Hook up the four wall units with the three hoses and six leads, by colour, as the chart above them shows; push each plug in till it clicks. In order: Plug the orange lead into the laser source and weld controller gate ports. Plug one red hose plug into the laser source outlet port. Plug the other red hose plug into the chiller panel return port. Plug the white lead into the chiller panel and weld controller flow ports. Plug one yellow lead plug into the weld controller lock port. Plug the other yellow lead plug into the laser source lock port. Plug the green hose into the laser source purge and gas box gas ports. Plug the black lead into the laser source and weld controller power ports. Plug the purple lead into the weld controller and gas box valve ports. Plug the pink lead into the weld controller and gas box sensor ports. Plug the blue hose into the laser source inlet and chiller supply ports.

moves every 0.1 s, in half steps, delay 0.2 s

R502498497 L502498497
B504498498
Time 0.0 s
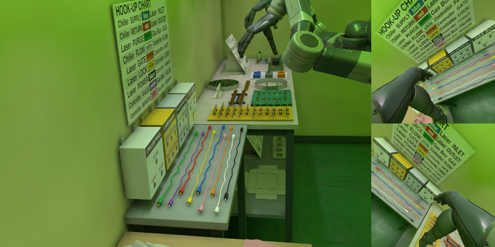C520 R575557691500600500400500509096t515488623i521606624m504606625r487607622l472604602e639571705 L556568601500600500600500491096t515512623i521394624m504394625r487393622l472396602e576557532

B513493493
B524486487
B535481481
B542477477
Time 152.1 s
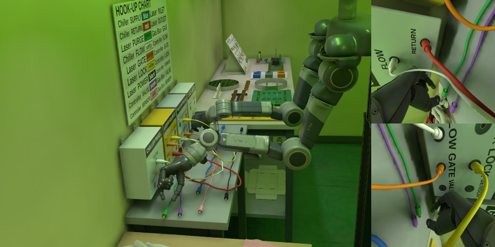C520 R502671690507570571402494516010t515529624i516565626m507543574r490540566l478539559e601648659 L469672541481571432597506478010t515471624i515436625m506456574r490460566l478461559e580649559

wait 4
R500506497502506501500t500501500i499499500 L499504494499498502500
R495514494502514501500 L496510489
R493518489502520501500i500499500 L494516485500496500500
R491522488503522502500 L492520481
R495524491503516502500 L493522482502498501500
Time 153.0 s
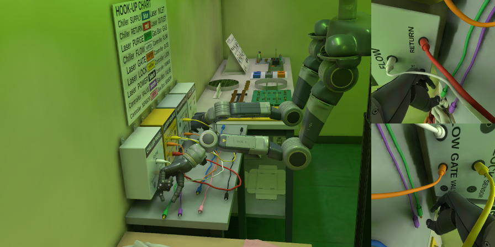C520 R501673689510570571403493521009t515530624i515564626m507543574r490540566l478539559e599647658 L468673540481570432598506479010t515471624i515436625m506456574r490460566l478461559e580649559

R499522494502508501500 L497520485502498501500
R504520498500504500500 L499516492500498500500
R507518501498502499500t500499500i500501499 L501512496
R508510499497506498500 L503510500
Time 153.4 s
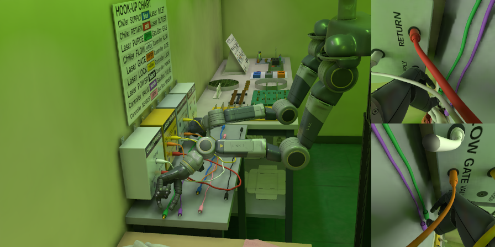C520 R500678687518569570406491533008t515530624i515564626m507543574r490540566l478539559e593644656 L466678536482571432598506481010t515471624i515436625m506456574r490460566l478461559e578648559

R507504498494512498500 L502508501
R505502496496512499500 L502510501
R506504499499508502500 L502508501
L503504500
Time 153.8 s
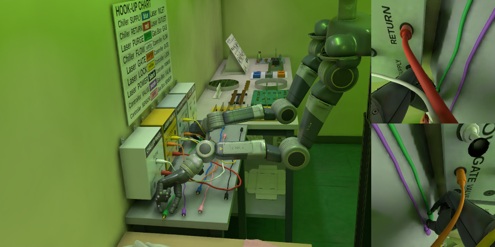C520 R501681687523570567408494538010t515529624i516565625m507543574r490540566l478539559e592643655 L466681535483571431598506482010t515471624i515436625m506456574r490460566l478461559e578648558

hold
Rt501498501 L503502500
Rt501503501i500498501 Lt501497501i500504500
Rt501504501i500497501 Li500505500
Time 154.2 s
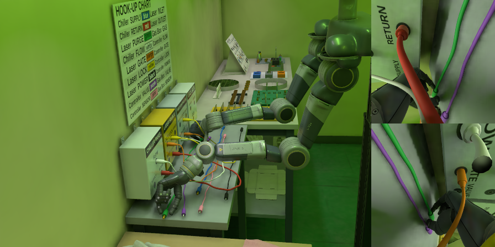C520 R502682687525571566409493541009t514530624i516565625m507543574r490540566l478539559e591642655 L466682536483571431598506482009t514470624i515436625m506456574r490460566l478461559e578648558

Rt501505500i500496500 Lt502496500i501505500
Rt502507500i501494500 Lt502494500i501505500
Rt502507500i501494500 Lt502497500i500501500
Rt503507498i501494498 Lt503489497i501510497m500500499r500500499
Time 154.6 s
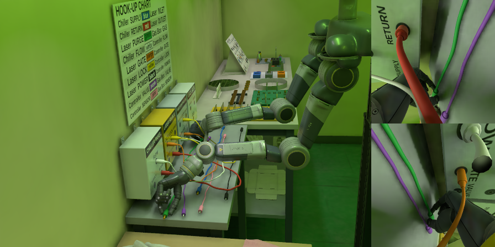C520 R502682687525571566409493541005t513533625i516562626m507543574r490540566l478539559e591642655 L466682536483571431598506482006t513469625i515440626m506456574r490460566l478461559e578648558

Rt503516494i502485494m500500497r500501498l501500498 Lt504480493i503519492m500500497r500500497l501500497
Rt504525489i504476489r500500497 Lt505474489i505525488
Rt505526489i504476489m500500497r500500497l501501497 Lm500500497r500500497
Rt504518493i503483493m500500497r500500497 Lt505474490i505525489m500500497r500500497l501499498
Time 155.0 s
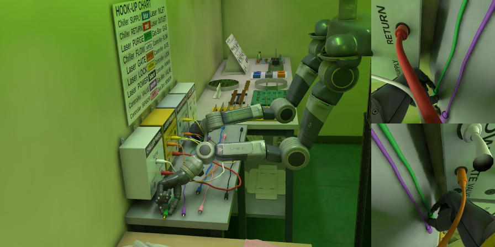C520 R502682687525571566409493541002t513535625i516560626m507543573r490540565l478539559e591642655 L466682536483571431598506482003t513466624i516441626m506456573r490460564l479461558e578648558

Rt504511496i502489496m500500497r500500497l501500498 Lm500500497l501499498
Rt503514495i501487495m500500497r500500497l500500498 Lm500500497r500500497l500500498
Rt503511497i501489497m500500497r500500497l500500498 Lm500500497r500500497l500500498
Rt502509498i501492498
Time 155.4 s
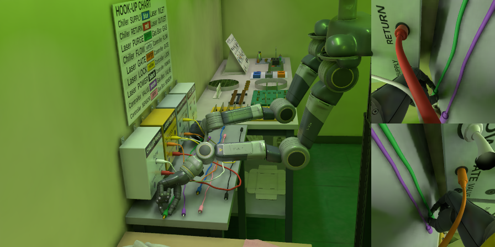C520 R502682687525571566409493541002t513535624i516560625m507544569r490540561l479540556e591642655 L466682536483571431598506482002t513466624i516442625m506456569r491460561l479460555e578648558

Rt501503499i501497499m500500501r500500501l500500501 Lm500500497r499499498l500499498
R502500501t500499500i501500500
Rt500498500i500502500 Lm500500497
Rt501497500i500502500 Lr500499499l500499499
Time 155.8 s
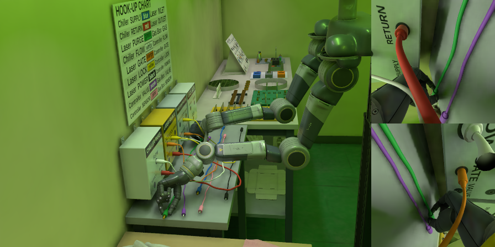C520 R502682687525571566409493541003t513535624i516561626m507544567r490540559l479540554e591642655 L466682536483571431598506482002t513466624i516442625m506456566r490460558l479460553e578648558

hold
hold
Rt501499500i500501500 Lm500499499r500498499
Rt503504500i500496500m499500506r500500506l500499505
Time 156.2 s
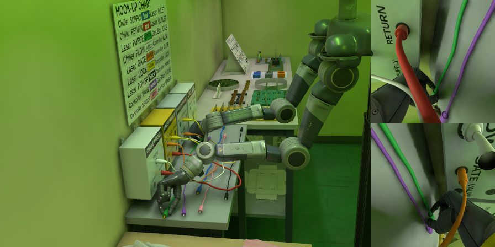C520 R502682687525571566409493541006t513532624i516563625m507544569r490540561l479540555e591642655 L466682536483571431598506482002t513466624i516442625m507456564r490459557l478459551e578648558

Rt502504500
Rt502504500i500495500
Rt502504499i500495498m500500501r500500501
Rt503514496i502486495m500500498r500500498l501501498
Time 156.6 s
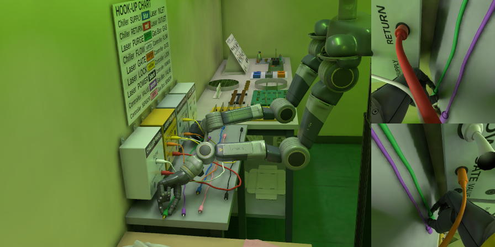C520 R502682687525571566409493541004t513533624i516561626m506544574r490540566l478539559e591642655 L466682536483571431598506482003t513466624i516442625m507455563r490457556l478458551e578648558

Rt504523491i504478490m500500497r500500497
Rt505526490i504477490m500500497r500500497l501500497
Rt504522491i503479491m500500497r500500497l500500497
Rt504524490i502477490m500500497r500500497
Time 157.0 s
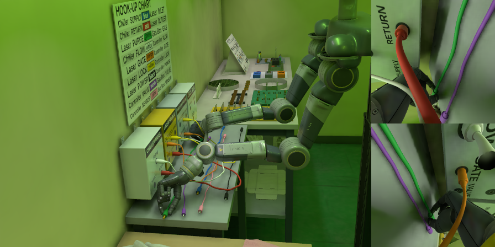C520 R502682687525571566409493541002t513535624i517559625m506544572r490540564l479540558e591642655 L466682536483571431598506482003t513466624i516442625m507455563r490457556l478458551e578648558

Rt506523490m500500497r500500497l500500498
R501500498t506522492i504480492m500500497r500500497l501501498
Rt506523491i502477490m500500497l501501498
Rm500500497r500501497l500501498
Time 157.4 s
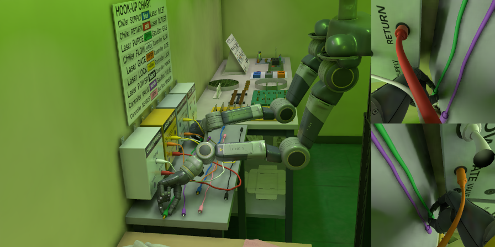C520 R502681687524571566409493541001t512536623i519559625m506544568r491540561l479540555e591642655 L466682536483571431598506482003t513466624i516441625m507455563r490457556l478458551e578648558

Rm500500497l500500498
Rt506521492i504479492m500500497l500500498
R502498501t506524490i505477490m500501498r499501499l500501498 L503498500
R506486499498492499500 L507486501500502500500
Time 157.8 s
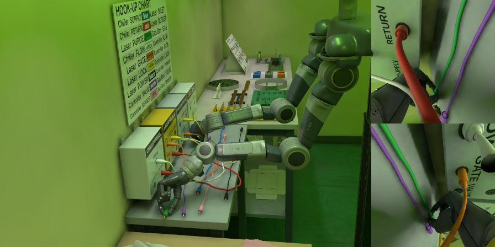C520 R502682687525571566409493541002t513535624i515559625m506544565r491541557l479541552e591642655 L466682536483571431598506482003t513466624i516442625m507455563r490457556l478458551e578648558

R511470499498484499500t505520492i504480491m500501499r499501499 L513470503500506500500t505478492i504522491
R520454498500476500500t503513496i502487495r500501499 L519452505501508498500t504485495i503515494
R527444498500470500500t503510497i502490497 L525444507501510498500t504488497i502512496
R536444495496468499500r500502499 L536444505504514498500
